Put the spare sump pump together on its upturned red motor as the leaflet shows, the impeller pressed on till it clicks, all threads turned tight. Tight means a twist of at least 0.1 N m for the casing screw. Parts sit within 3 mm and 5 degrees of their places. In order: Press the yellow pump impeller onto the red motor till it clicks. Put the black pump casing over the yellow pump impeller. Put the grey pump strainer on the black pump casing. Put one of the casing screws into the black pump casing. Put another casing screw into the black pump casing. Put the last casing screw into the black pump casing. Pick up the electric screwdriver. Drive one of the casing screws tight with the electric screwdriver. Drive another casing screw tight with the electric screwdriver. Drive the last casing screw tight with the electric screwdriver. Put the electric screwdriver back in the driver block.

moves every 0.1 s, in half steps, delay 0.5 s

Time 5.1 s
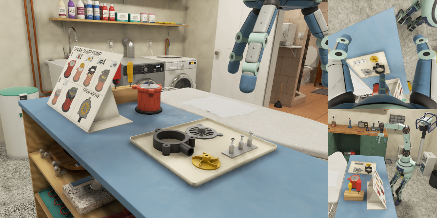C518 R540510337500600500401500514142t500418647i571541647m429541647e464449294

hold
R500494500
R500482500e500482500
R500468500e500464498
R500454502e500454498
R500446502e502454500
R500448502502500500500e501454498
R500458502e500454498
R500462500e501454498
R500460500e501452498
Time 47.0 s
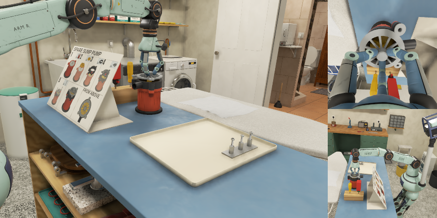C518 R487543518500600501403501476023t500480645i517509645m484509645e434487448

hold
Rt500506498i492495496m508497497
Rt500502499i497498499m503499499
Rt500499500i501501500m499501500
Rt500497500i503502500m497502500
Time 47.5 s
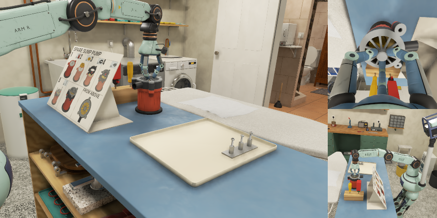C518 R487545518500600501403500476023t500480645i517509645m484509645e434487448

Rt500497500
hold
hold
Rt500499500
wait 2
R500480500501500498500i501501501m498502501
R504460495t500498501i502502501m497502501
R517454473500504500500i503502501m496502501
R535464446499508502500t500498501
R552480424499512502500i502501501
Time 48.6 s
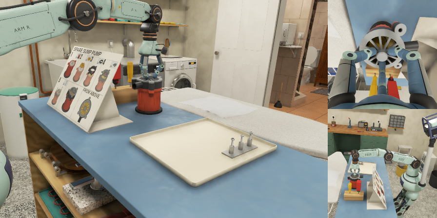C518 R487546518500600501403500476031t500476645i520511645m481511645e434487448

R562496406499516502500m499501500
R566508397500518500500t500499500
R567512396498520499500
R570516395498520499500
R569520397500522500500
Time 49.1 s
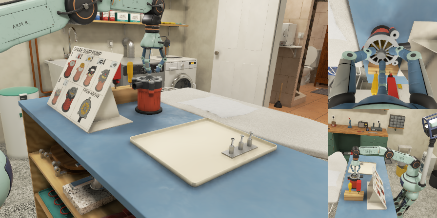C518 R492537510500600501402500480037t500474646i523513646m477513646e436477442

R570524395500524500500
R569524397498522499500
R569524397498522499500
R568526398498522499500
R568528398498524499500
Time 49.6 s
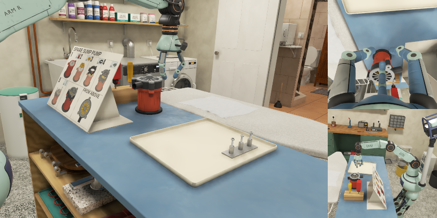C518 R512541478500600501400500500039t500473646i524514647m477513646e443467426

R569532397500524500500
R568532398500520500500
R567536400498520499500
R563540405498518499500
R556542415498516499500
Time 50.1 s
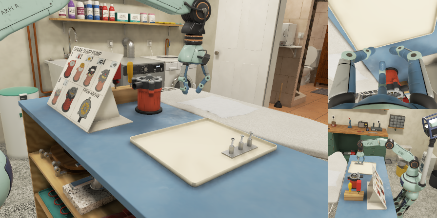C518 R529547453500600500402500520039t500473646i524514647m477513646e453470413

R546542432498512499500
R535544449500508500500
R521542471500506500500
R511534486
R504520495
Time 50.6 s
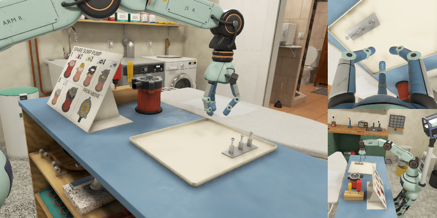C518 R547557425500600500408500538039t500473646i524514647m477513646e465485401

hold
hold
hold
R500500500
hold
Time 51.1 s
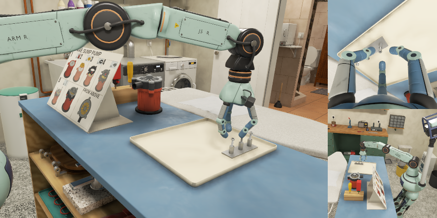C518 R554567415500600500410500544039t500473646i524514647m477513646e469497397

hold
R505508504501502498500t500504500i495497500m504498500
R508516506
R505522504t500504500
R503520502t500501500i498499499m501499500
R502518501t500505499i494496498m506497498
R500514500t500501499i497498499m502499499
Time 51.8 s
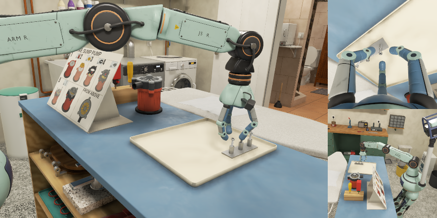C518 R554567415500600500410500544039t500473646i524514647m477513646e469497398

R500506500t500505498i493496497m507496497
Rt500501500i499500500m501499500
Rt500505499i495497498m505497498
Rt500496502i504503502m496502502
Rt500502501i499500502m500500502
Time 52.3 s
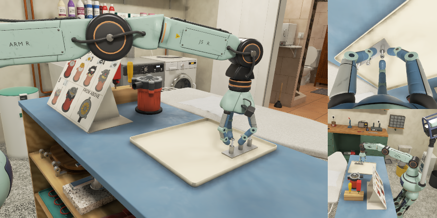C518 R555573416500600500410500545025t500479646i517510646m482510646e470502398

Ri500500502m500500502
hold
Rt500504500i496497500m504498500
Rt500504500i496498500m504498500
Rt500504500i496498500m504498500
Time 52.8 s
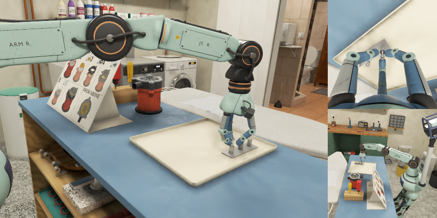C518 R555573416500600500410500545021t500480646i515509646m484509645e470502398

Rt500504500i496498500m504498500
Rt500504500i496497500m504498500
Rt500504500i496497500m504498500
Rt500504500i495497500m504497500
Rt500502500i499500500m504497500
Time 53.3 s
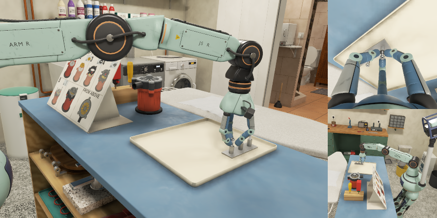C518 R555573416500600500410500545011t500486646i510506647m488507646e470502398

Rt500502499i496498498m503498498
Rt500505497i492495494m507496495
hold
Rt500504498i494496496m505497497
R500500500i495497497
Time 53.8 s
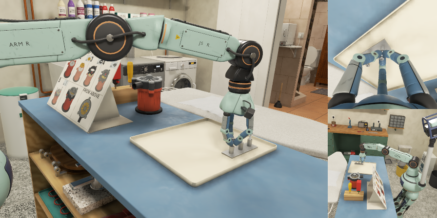C518 R555573416500600500410500545002t500490647i507504648m492505648e470502398

hold
hold
R500480500
R499456502500498497500
R492434507
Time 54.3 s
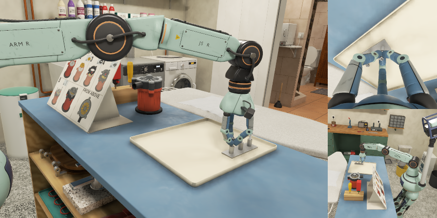C518 R555573416500600500410500545001t500490646i506503646m493504646e470502398

R484424518499498502500
R467422541499496502500
R448428563500496500500
R429436582500496500500t500505498i494497497m505496497
R420448590500494503500t500505497i493496496m506496496
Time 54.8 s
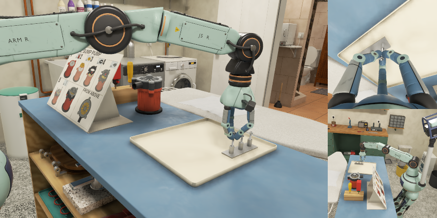C518 R554565417502600500410501544001t500490646i506503646m493505646e468495398

R421458593500492503500t500506497m507495496
R421464593500492500500
R418468596500492500500
R417472598500492503500t500505498m505496497
R417476598500492503500t500504498i495497497
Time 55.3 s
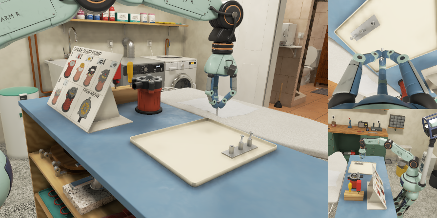C518 R537545437501600500408501539000t500491646i506503646m493504646e457472406

R418476596500492500500
R418478596500492500500m504497497
R418482596502494501500
R420482598502494501500
R417484598500492503500
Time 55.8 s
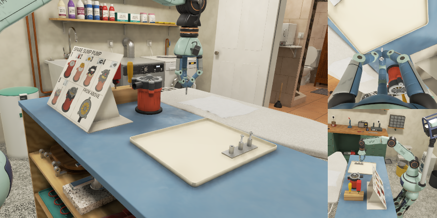C518 R515537464501600500405501532000t500491646i506503646m493504646e443459417

R416488600500492503500
R417490598502494501500t500505498i494497497m506496497
R422496592500494500500t500506497i493496496
R428502586500494500500m506495496
R440512575m507495496
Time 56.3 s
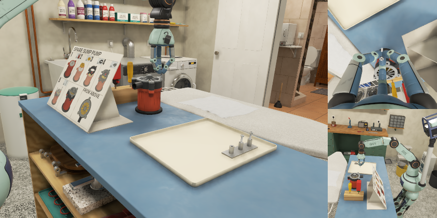C518 R493532491501600500403501525001t500491646i506503646m493505646e432457428

R453520557502498501500
R469528535502498501500
R485528516
R496520505
hold
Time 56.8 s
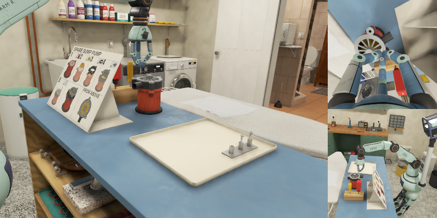C518 R475532512501600499402501521000t500491646i506503646m493504646e425464441

hold
R500500500
hold
hold
hold
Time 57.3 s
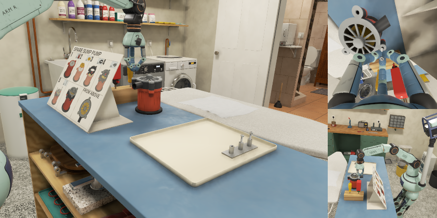C518 R471538517501600500402501520000t500491646i506503646m493504646e423467444

R498500499
R497502500
R497504500
R500506500
R500506500
R500506500
R500508500
R500510500
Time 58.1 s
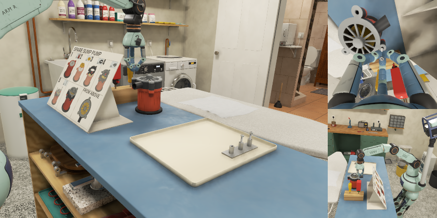C518 R470539517501600500402501520000t500491646i506503646m493504646e423466444

R500510500
R500510500
R501510498
R501510498
R500510500
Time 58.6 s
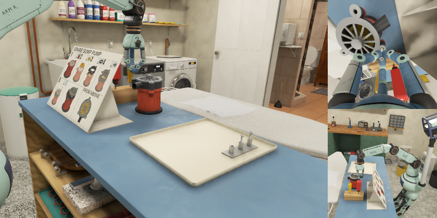C518 R470541517501600500402501520000t500491646i506503646m493504646e423467445

R500510500
R500510500
R500508500
R500506500
Rm506494496
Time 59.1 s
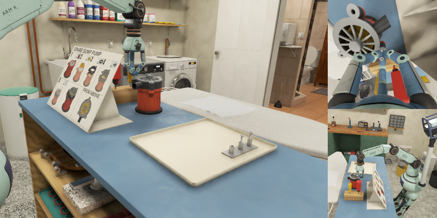C518 R470543517501600500402501520000t500491646i506503646m493504646e423467445

hold
hold
Rt500503498i497498498m503497498
Rt500501500i500500501m500501500
Rt500498500i502501500m498501500
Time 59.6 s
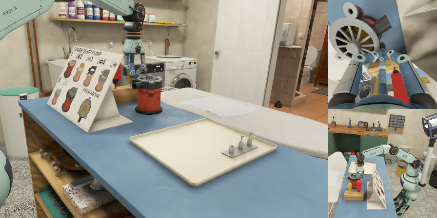C518 R470545517501600500402501520000t500491646i506503646m493504646e424467445

Rt500496500i504502500m496502500
Rt500489500i512507500m491505500
Rt500489500i511507500m491505500
Rt500493500
hold
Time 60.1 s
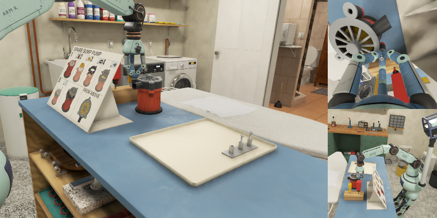C518 R470545517501600500402501520004t500489646i507504647m491505646e424467445

hold
hold
hold
hold
R501478498
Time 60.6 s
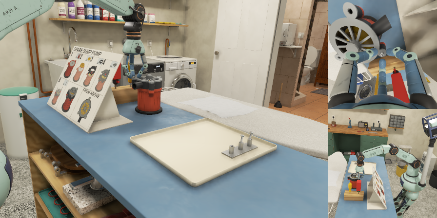C518 R470545517501600500402501520026t500479646i518511647m482510646e424467445

R508458493
R525450476500504500500
R544454458500508500500
R564462438500510500500
R580474422500512500500
R592488414500514500500
R594496410500516500500
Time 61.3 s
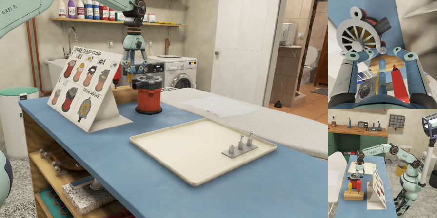C518 R473538515501600500402501522027t500479646i518511647m482510646e424465443

R593508412498516499500
R592516414498516499500
R592522414500518500500
R592524414501518498500
R590532412500518497500
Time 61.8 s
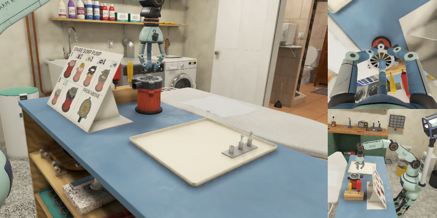C518 R494532494501600501406500533027t500479646i518511647m482510646e433461432

R588534416500516497500
R586540417500516500500
R583542422500514500500
R573542432500512497500
R559538444500508497500
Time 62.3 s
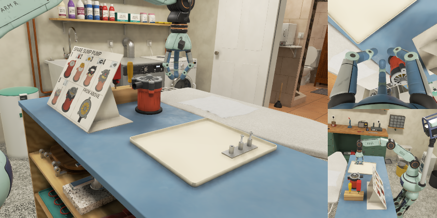C518 R522539467501600501413501550027t500479646i518511647m482510646e446466422

R544530458498506499500
R534524468500504500500
R520514483
hold
hold
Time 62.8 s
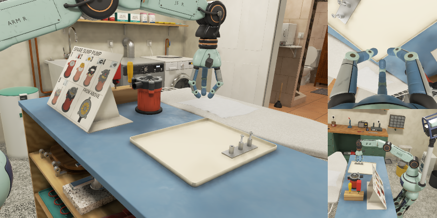C518 R540549450502600501419501559027t500479646i518511647m482510646e459483414

hold
hold
hold
B500499500
B500494500
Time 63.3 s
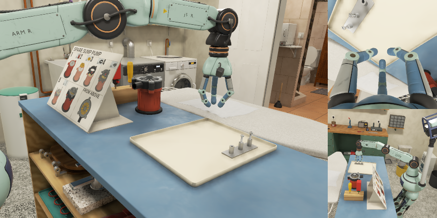C518 R545552445502600501420501560027t500479646i518511647m482510646e463491412

B499486500
B499478500
B499473499
B499469499
B499468500
B499468500
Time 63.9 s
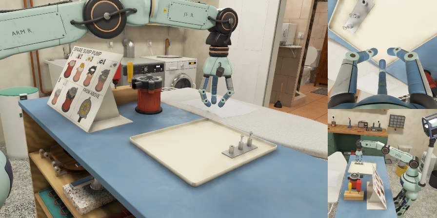C518 R547552443502600501420501560027t500479646i518511647m482510646e465491410

B499470500
B499474499
B499479499
B500485500
B500492500
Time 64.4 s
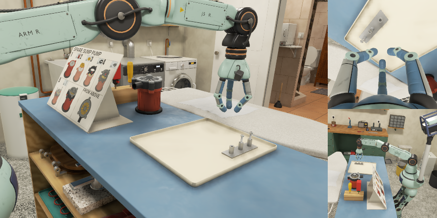C518 R557552430502600501420501560027t500479646i518511647m482510646e475491397

hold
hold
hold
hold
hold
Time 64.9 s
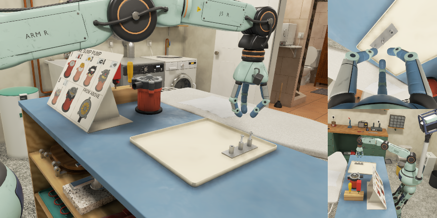C518 R564553422501600501420501560027t500479646i518511647m482510646e482491389

hold
hold
R500518500
R500538500499500502500
R500550503
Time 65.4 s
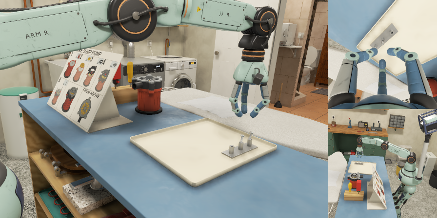C518 R564552422502600501420501560027t500479646i518511647m482510646e482491390

R500554503499500502500
R499548502
R499534502
R500520500
hold
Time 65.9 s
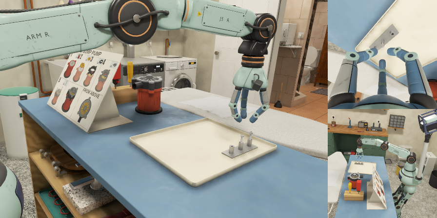C518 R564561423501600500420500560027t500479646i518511647m482510646e483493390

hold
hold
hold
R502510501
R502518501
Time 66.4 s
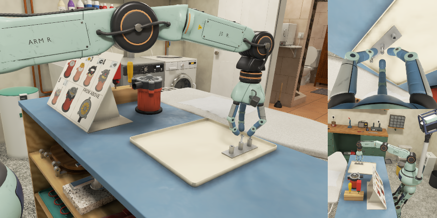C518 R564567423500600500420500560027t500479646i518511647m482510646e483496390

R500520503
R499518502
R500518500
R500512500
R500508500
hold
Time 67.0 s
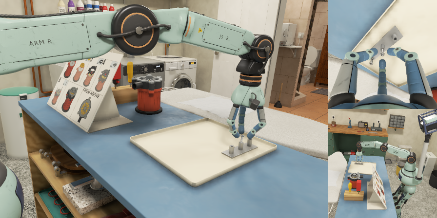C518 R564571423500600500420500560027t500479646i518511647m482510646e484498390

hold
hold
Rt500504500i496497500m504498500
hold
Rt500504500i496497500
